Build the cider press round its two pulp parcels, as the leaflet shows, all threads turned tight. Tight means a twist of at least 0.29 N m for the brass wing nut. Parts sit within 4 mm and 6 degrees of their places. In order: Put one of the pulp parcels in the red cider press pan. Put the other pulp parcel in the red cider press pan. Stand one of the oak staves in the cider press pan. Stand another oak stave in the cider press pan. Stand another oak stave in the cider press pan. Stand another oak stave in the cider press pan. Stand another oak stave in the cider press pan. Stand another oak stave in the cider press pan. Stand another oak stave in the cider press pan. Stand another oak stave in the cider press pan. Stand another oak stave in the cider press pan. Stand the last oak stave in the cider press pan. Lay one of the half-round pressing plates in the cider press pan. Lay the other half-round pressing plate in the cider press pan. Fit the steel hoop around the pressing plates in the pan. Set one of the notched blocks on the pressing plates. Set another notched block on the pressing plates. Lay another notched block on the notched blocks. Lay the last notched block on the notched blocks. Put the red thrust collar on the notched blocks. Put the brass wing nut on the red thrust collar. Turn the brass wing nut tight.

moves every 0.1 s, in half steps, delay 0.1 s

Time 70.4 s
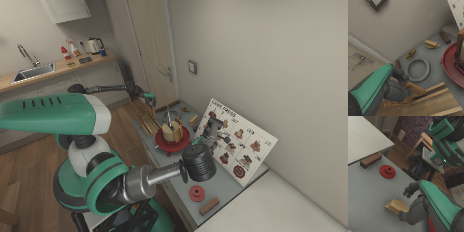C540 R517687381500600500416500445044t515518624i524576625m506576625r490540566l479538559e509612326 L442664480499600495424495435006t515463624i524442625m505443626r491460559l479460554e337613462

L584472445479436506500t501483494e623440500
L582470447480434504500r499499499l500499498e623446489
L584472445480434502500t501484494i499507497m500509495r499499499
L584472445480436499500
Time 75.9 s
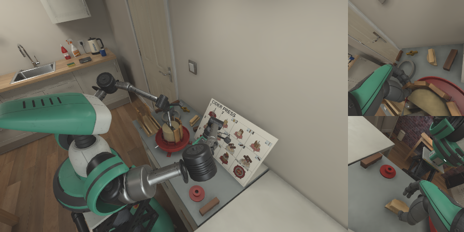C540 R517687381500600500416500445044t515518624i524576625m506576625r490540566l479538559e509611326 L475667449497600498485497401007t515464625i524442625m507443626r490457556l478458551e395595451

Lt500501500i500498500m500498500
L500500500t500502499i500498500m500498499
Lt500502499i500497500m500497499
L497486500500502500500t500505500i500496500m500496500
L490460502502506501500t500507500i500495500m500493500r500501502l500501501
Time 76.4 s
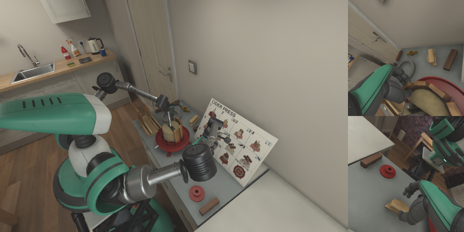C540 R517687381500600500416500445044t515518624i524576625m506576625r490540566l479538559e509611326 L476667449497600498485497401012t515466624i524439625m507440625r490457556l478458551e395595451

L464454514501518498500t500505500r500502506l500502505
L424476530501534498500t500503500m500497500r500502504l500502504e392484540
L393506548500546500500r500502506e355504553
L384524556500550500500r500501505l501502503e339528550
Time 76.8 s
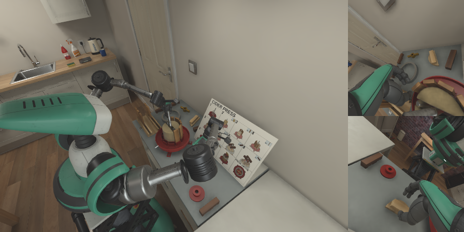C540 R517688381500600500416500445044t515518624i524576625m506576625r490540566l479538559e509611326 L469660452498600499473499404024t515472624i524434625m507434626r490459560l478460554e384593454

L385534557500550500500e331546537
L387534556500548500500e329570522
L385528552498548499500r500500501l500500501e321596503
L382522552498546499500r500500501l500499501e320618480
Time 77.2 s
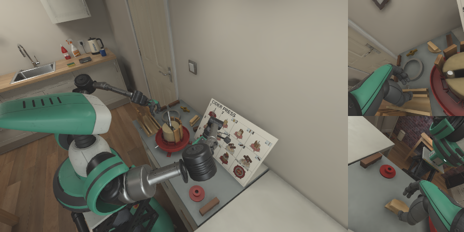C540 R517687381500600500416500445044t515518624i524576625m506576625r490540566l479538559e509612326 L446666462499600500442499418024t515473624i524434625m507434626r490460565l479462557e351601462

L385516549498546499500e338618456
L393514545498546499500l500499501
L419518533498536499500t500495500i500505500m500506500l500499501
L452528519500520500500
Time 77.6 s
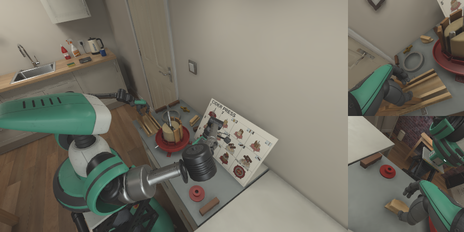C540 R517687381500600500416500445044t515518624i524576625m506576625r490540566l479538559e509612326 L424670471501600500419501441024t515473624i524434625m507434626r490460566l479461558e319623455

L481530507t500495500i500505500m500506500
L496520502t500496500i500505500m499506500
L500508500t500496500i500505500
Lt500496500i500505500
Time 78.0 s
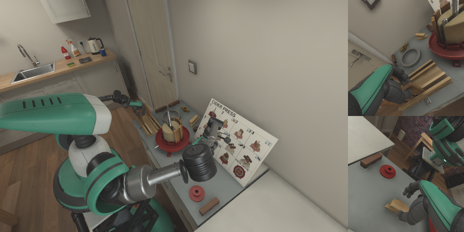C540 R517687381500600500416500445044t515518624i524576625m506576625r490540566l479538559e509612326 L418675474501600500414501448012t515467624i524439625m507441626r490460566l478461559e313629450

Lt500499500i500501500m500502499
Lt501492497i499503498m500505497r500500499l501500499
Lt502484494i498507497m500508496r500500497l501500497
Lt502481493i498508497m500509496
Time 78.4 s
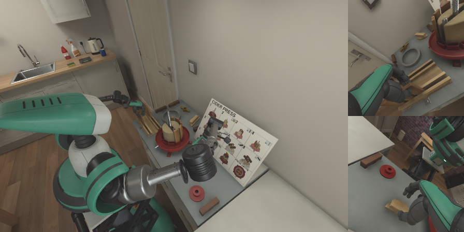C540 R517687381500600500416500445044t515518624i524576625m506576625r490540566l479538559e509612326 L418675474501600500414501448008t515466625i524442625m506443625r490460566l479461559e313629450

L500498500t502481493i499509497m499509496r500500497
Lt502481492i499510496m499510495r500500497l500500498
Ll501500498
L500492500r500500497l501499498
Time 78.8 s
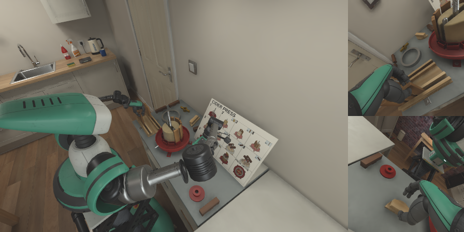C540 R517687381500600500416500445044t515518624i524576625m506576625r490540566l479538559e509612326 L418675474501600500414501448006t515464624i524443625m506444625r490460562l479461556e313629450

L500468500i498509497r500500497l500499498
L504446498501504498500t501480493l500500498
L520444488504522495500r500499497l500500498
L539456476506544492500
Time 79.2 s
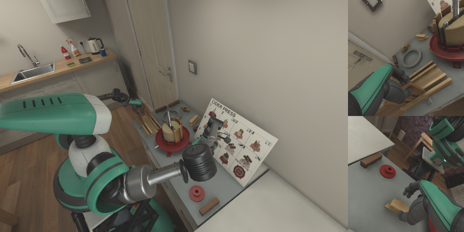C540 R517687381500600500416500445044t515518624i524576625m506576625r490540566l479538559e509612326 L418670474502600500414501449006t515464624i524443625m506444625r490460559l479460553e313628450

L557470467508560491500
L564476465508566488500r499499499l500499499
L560480467505570485500
L554482470501570483500
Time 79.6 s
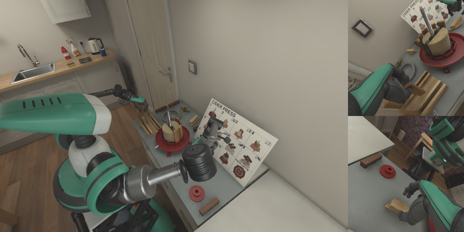C540 R517687381500600500416500445044t515518624i524576625m506576625r490540566l479538559e509612326 L428663468508600504402509483006t515464624i524443625m506444625r490459557l479460552e318624454

L552484470500570482500t502482493m499509496r500498499l500499499e544472522
L553482472500570482500e554468525
L553482472501572483500e565470529
L553484472501572483500e576480531
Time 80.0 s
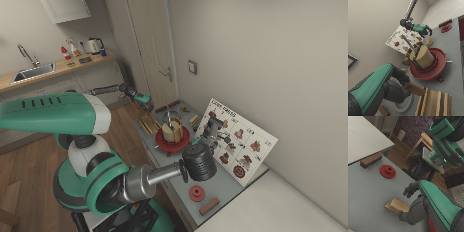C540 R517687381500600500416500445044t515518624i524576625m506576625r490540566l479538559e509611326 L439659462520598499407520530006t515464624i524443625m506444625r490457556l478458551e327618458

L560480470496570483500e592484531
L565480466493568484500
L559488468493558486500
L545498475493544489500e581526516
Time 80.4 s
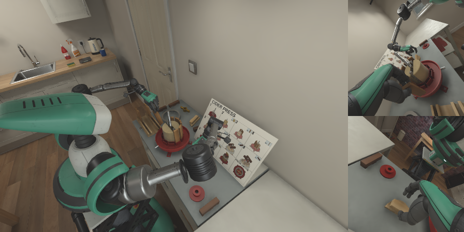C540 R517687381500600500416500445044t515518624i524576625m506576625r490540566l479538559e509612326 L451655457527595486434529569006t515464624i524443625m506444625r490457556l478458550e344615465

L527516484495524493500e546540511
L515528489e519536506
L505522494e506518502
hold
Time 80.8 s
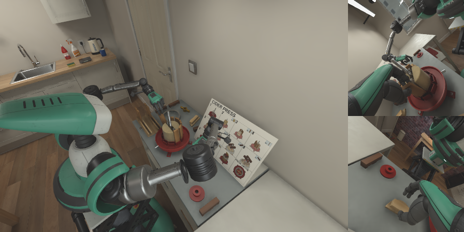C540 R517688381500600500416500445044t515518624i524576625m506576625r490540566l479538559e509611326 L458657453528593478451534580006t515464624i524443625m506444625r490457556l478458550e356621467

hold
hold
L500500500500502500500
L503504497501506498500
L505506494504510498500
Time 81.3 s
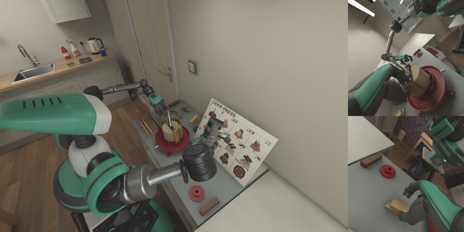C540 R517687381500600500416500445044t515518624i524576625m506576625r490540566l479538559e509612326 L458659452528593478451534580006t515464624i524443625m506444625r490457556l478458550e356621467

L504510495
L501510496500504500500
L497510500500502500500e497516500
L494506500t501481493e494518500
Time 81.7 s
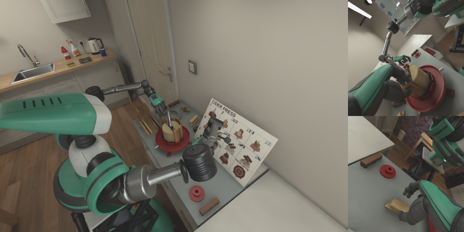C540 R517687381500600500416500445044t515518624i524576625m506576625r490540566l479538559e509612326 L459660452528593478455533583006t515464624i524443625m506444625r490457556l478458550e358622467

L490504502
L489502501
L492500501
L500498497503500505500
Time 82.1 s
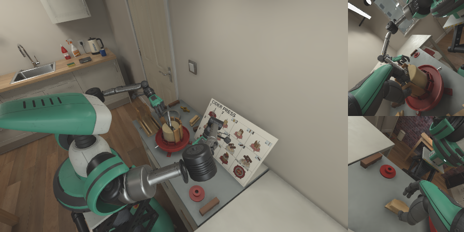C540 R517687381500600500416500445044t515518624i524576625m506576625r490540566l479538559e509612326 L458662452528593478455533583006t515464624i524443625m506444625r490457556l478458550e357624467

L505496494506500508500
L509494492508502509500
L511496491508502509500
L512498492508500509500
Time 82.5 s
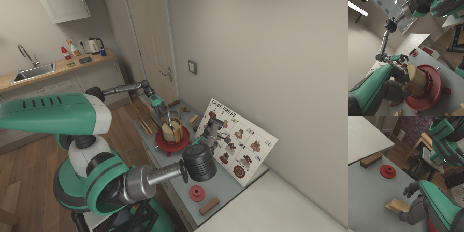C540 R517687381500600500416500445044t515518624i524576625m506576625r490540566l479538559e509612326 L458661451524595481454528584006t515464624i524443625m506444625r490457556l478458550e358623467

L511498491508500509500
L511498491508500509500
L511498491508502509500
L511500491508500509500
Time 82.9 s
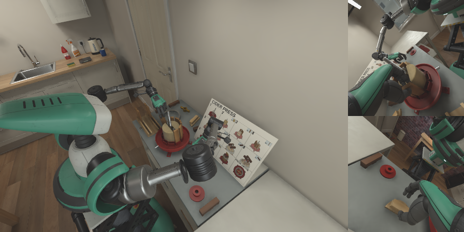C540 R517687381500600500416500445044t515518624i524576625m506576625r490540566l479538559e509612326 L460661450518597486453521586006t515464624i524443625m506444625r490457556l478458550e363621467

L512500492508500509500
L512500492506500508500
L512502492506502508500
L511502491506500508500
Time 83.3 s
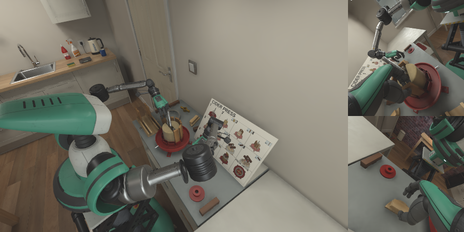C540 R517687381500600500416500445044t515518624i524576625m506576625r490540566l479538559e509612326 L462661448511599490452514587006t515464624i524443625m506444625r490457556l478458550e367619467

L509502492505500507500
L510504495503500505500
L508506497502500507500
L510508495502500507500
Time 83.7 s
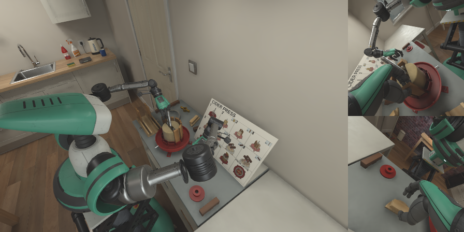C540 R517687381500600500416500445044t515518624i524576625m506576625r490540566l479538559e509612326 L464662447507600493452509587006t515464624i524443625m506444625r490457556l478458550e371618466

L507508498
L504510498
L500512500
L498512499e503498500
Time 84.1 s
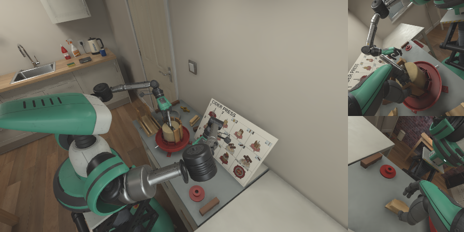C540 R517687381500600500416500445044t515518624i524576625m506576625r490540566l479538559e509612326 L466664447503600494452507587006t515464624i524443625m506444625r490457556l478458550e374618466

L500508500
hold
hold
hold
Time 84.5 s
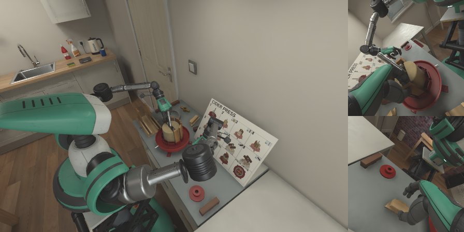C540 R517687381500600500416500445044t515518624i524576625m506576625r490540566l479538559e509611326 L466666447504600494452507587006t515464624i524443625m506444625r490457556l478458550e374618466

L498500499t501485495i498508497m500508497
L498502499t500494498i499504499m500503499
Lt500501500i500499500m500499500
Lt500501500
Lt500501500i500498500m500498500
L499494502t500499500i500500499m500500499
L495474503500496500500t500501500i500498500m500498500
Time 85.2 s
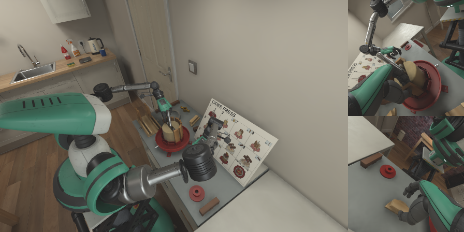C540 R517687381500600500416500445044t515518624i524576625m506576625r490540566l479538559e509611326 L466666447504600494452507587010t515466624i524441625m506442626r490457556l478458550e374618466

L485454511500488500500t500507500i500493500m500492500r500502502l500501502
L459458533502466501500t500508500r500501504l500501503
L435476558503442503500t500505500r500502507l501502506e391482504
L420500579503428503500l501501503
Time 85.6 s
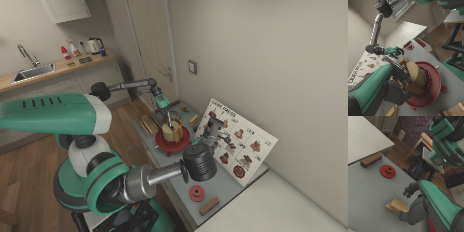C540 R517688381500600500416500445044t515518624i524576625m506576625r490540566l479538559e509611326 L462660449504600495444506582021t515471624i524436625m506436626r490458558l478459552e368616466

L423516587502424501500r500500504l500500502
L436534587500424503500r500500502l500500502
L450544583500424503500r500500502
L459556586502424504500
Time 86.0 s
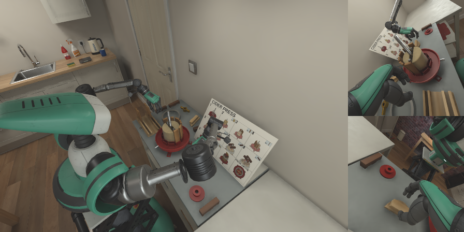C540 R517687381500600500416500445044t515518624i524576625m506576625r490540566l479538559e509611326 L448662466504600498410505544024t515473624i524434625m506434626r490459563l478460556e345616465

L462562588502424504500r500500502l500500502e452510488
L461554583502424504500r500501501
L461534577502424504500r500501501
L452500569500428503500
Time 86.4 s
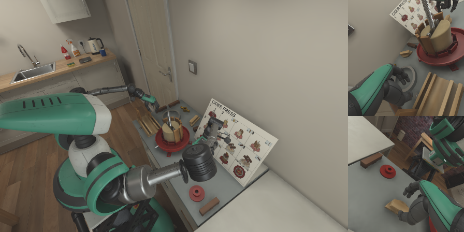C540 R517688381500600500416500445044t515518624i524576625m506576625r490540566l479538559e509612326 L439674482502600499400502493024t515473624i524434625m506434626r490459566l478460558e334619462

L444474560502434501500t500498500i500502500m500503500l501501501
L456482539502454501500t500495500i500505500m500506500
L474506518502476501500
L492518503500492503500t500496500i500505500m500506500
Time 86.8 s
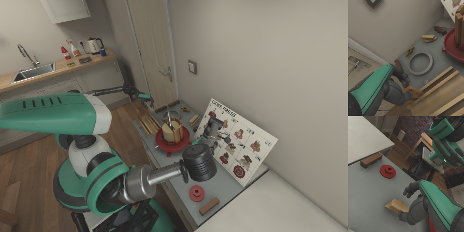C540 R517687381500600500416500445044t515518624i524576625m506576625r490540566l479538559e509611326 L430672494502600500413502452020t515471624i524436625m506436626r490460566l479461560e327621459

L499512502t500496500i500505500m500506500
Lt500496500i500505500
Lt500496500
Lt500497499m500502498
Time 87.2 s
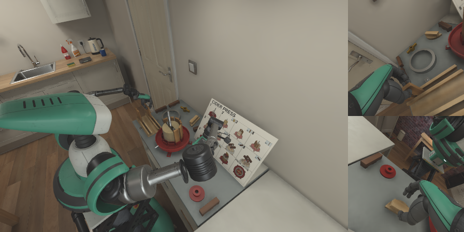C540 R517688381500600500416500445044t515518624i524576625m506576625r490540566l479538559e509612326 L429675494501600500414501448009t515467624i524442626m506443626r490460566l479461560e327621459

Lt501489496i499505498m500506497r500499498l500500498
Lt502482493i498508496m500509495r500500497
Lt502480492i498509496m500510495l501500497
Li498510496m499511495r500500497
